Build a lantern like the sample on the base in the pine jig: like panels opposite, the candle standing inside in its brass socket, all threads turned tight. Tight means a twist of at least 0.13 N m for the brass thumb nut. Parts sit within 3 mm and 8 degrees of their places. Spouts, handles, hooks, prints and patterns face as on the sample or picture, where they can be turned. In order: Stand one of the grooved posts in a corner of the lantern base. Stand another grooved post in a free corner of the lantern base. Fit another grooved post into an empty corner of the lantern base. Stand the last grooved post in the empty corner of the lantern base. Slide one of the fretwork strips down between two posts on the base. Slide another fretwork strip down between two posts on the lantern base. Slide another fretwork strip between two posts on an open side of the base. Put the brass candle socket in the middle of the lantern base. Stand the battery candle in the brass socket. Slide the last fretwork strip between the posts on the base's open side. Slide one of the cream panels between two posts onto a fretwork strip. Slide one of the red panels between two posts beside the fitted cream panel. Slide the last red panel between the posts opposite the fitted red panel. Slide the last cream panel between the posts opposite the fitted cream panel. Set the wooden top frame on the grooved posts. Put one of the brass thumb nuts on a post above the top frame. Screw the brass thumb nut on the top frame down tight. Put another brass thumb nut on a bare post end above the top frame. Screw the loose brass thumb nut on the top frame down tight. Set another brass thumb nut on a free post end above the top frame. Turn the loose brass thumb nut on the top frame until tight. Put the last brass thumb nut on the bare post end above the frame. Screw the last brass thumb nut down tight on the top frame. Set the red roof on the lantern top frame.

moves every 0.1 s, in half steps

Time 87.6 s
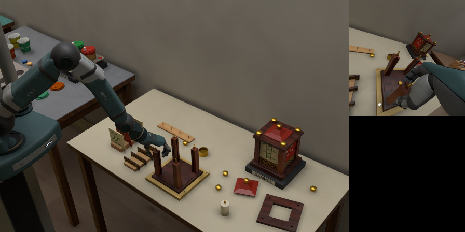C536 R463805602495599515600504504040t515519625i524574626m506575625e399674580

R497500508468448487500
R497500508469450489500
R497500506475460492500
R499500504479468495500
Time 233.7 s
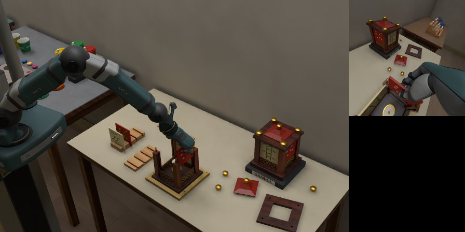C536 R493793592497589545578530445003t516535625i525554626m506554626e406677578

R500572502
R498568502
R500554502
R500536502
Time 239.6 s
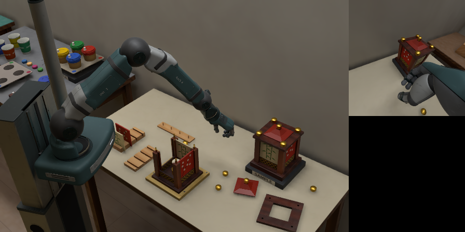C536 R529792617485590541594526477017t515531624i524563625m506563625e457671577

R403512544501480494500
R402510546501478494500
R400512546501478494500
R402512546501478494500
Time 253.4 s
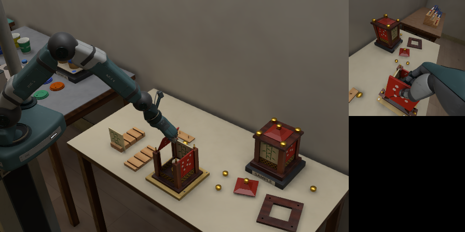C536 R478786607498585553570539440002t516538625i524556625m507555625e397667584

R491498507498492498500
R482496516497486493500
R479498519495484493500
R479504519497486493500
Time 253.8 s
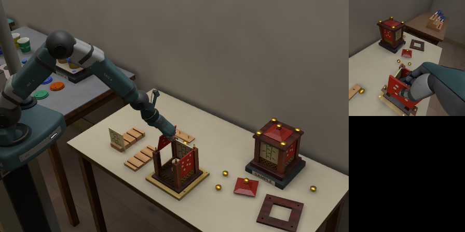C536 R475785609497586551576535445002t516538625i524555625m507555625e395665585

R484510516497488495500
R488518512499492496500
R493530507498496498500
R495542505500498500500
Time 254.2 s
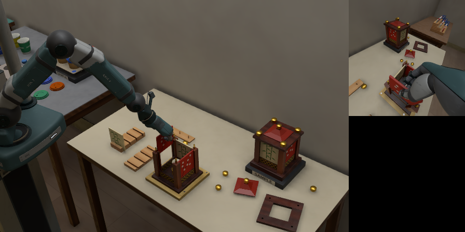C536 R472789611497587550580532449003t516537625i524555625m507555625e396666587

R499558504
R500574502
R500570502
R500554502
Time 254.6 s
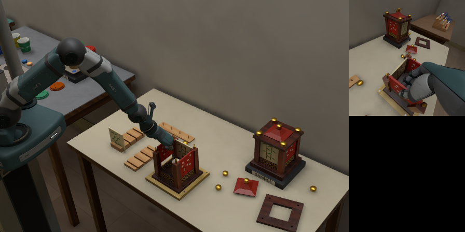C536 R472802611497587549580532450003t516537625i524555625m507555625e403675588

R498534502
R498520502
R500508502
hold
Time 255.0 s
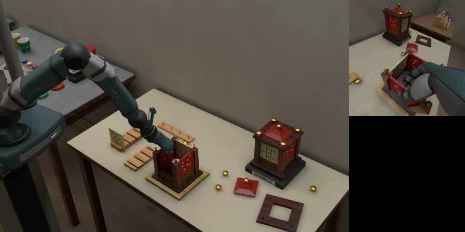C536 R472808611497587550580532450003t516536625i524555625m506554625e405679589

hold
hold
hold
R500500500500500500500
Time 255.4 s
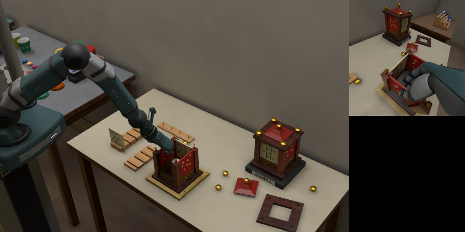C536 R472808611497587550580532450003t516536625i524555625m506554625e405679588

hold
hold
hold
Rt500505499i500499500m500499500
R499502504t500501500i500499500m500499500
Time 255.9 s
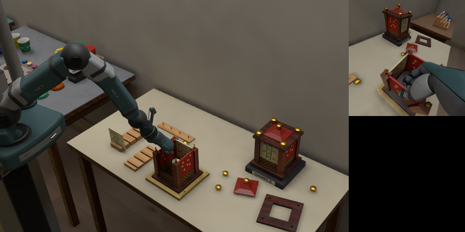C536 R472808611497587549580531450003t516536625i524555625m506554625e405679588

R499504504t500498500i500502500m500502500
R499504504500500502500t500497500i500504500m500504500
Rt500495499i500507500m500507500
Rt499496499i500506500m500506500
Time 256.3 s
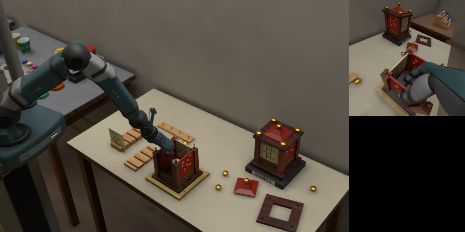C536 R472809611497587549580532450011t516532625i524559625m507558625e405679589

Rt499498499
Rt499500500i500501500
hold
Rt500501500
Rt500501500
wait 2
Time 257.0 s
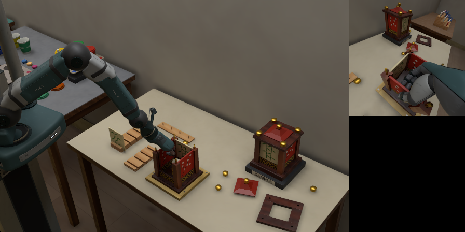C536 R472808612496587550580532450015t515531625i524562625m507562625e405679589

R500474500
R498446500
R496434501500498500500
R489440506498494500500t500499500i500501500m500501500
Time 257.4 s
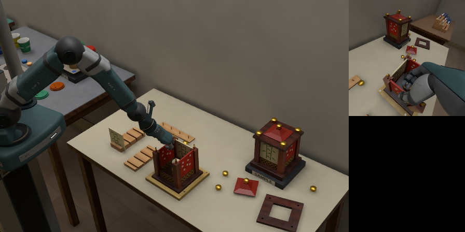C536 R472798612496587549581532450015t515531625i524562625m507562625e401673588

R476464523494482497500
R456488538491470495500
R436502553487458492500
R422504567485450490500
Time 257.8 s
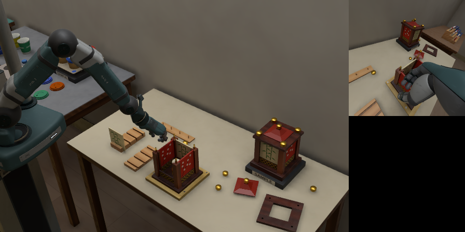C536 R461795620490591540592524469017t515530625i524563625m507563625e395667591

R414506574484444488500
R412506574484442486500
R412508574484442486500
R410508576484440486500
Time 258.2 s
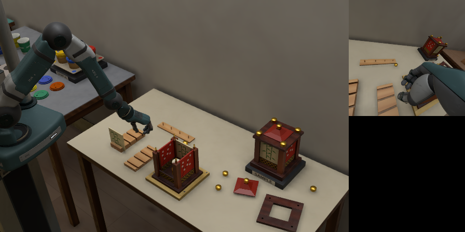C536 R443797634486596523599512508017t515530625i524563625m507563625e389664599

R410508576484440486500
R410508576484440484500
R410508574486442484500
R413506570486442482500
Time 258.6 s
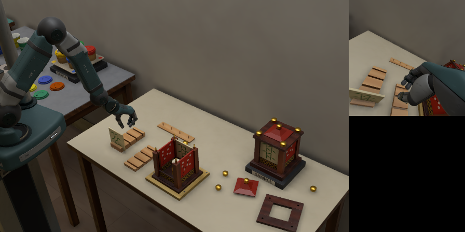C536 R425799648492599506587504549017t515530625i524563625m507563625e383663609

R422508561488448484500
R432514553492458487500
R450530541495470491500
R465546529497478493500
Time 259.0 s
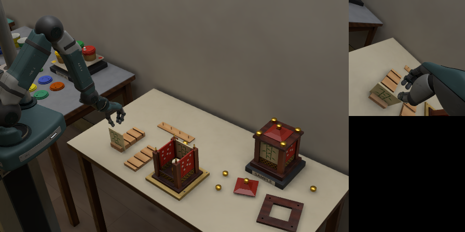C536 R414802657500600499571500570017t515530625i524563625m507563625e378665617

R481546517499488496500
R491534507
R496518501
hold
